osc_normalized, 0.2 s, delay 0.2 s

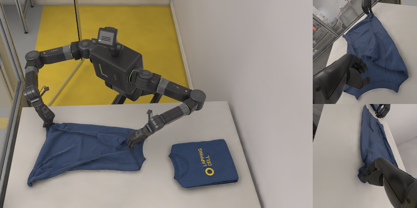R 524 -138 816, 15 -6 -99, -8 99 -7, 0, tips 13 51 123, 21 47 125, 2 47 125, -13 47 122, -28 48 109. L 351 375 847, 0 0 -100, -71 71 0, 20, tips 15 -30 124, 21 -64 125, 4 -64 125, -12 -65 122, -28 -67 109. Base. Camera 1249 968 2465, -57 -31 -76, -55 83 8

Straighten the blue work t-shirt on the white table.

[0.000, 0.000, 0.000, 0.000, 0.000, 0.000, 0.99, 0.000, 0.000, 0.000, 0.000, 0.000, 0.000, 0.000, 0.000, 0.000, 0.000, 0.000, 0.000, 0.000, 0.000, 0.000, 0.000, -0.002, -0.024, 0.000, 0.000, 0.000, 0.59, 0.000, 0.000, 0.000, 0.000, 0.000, 0.000, 0.000, 0.000, 0.000, 0.000, 0.000, 0.000, 0.000, 0.000, 0.000, 0.000, 0.000, 0.000]
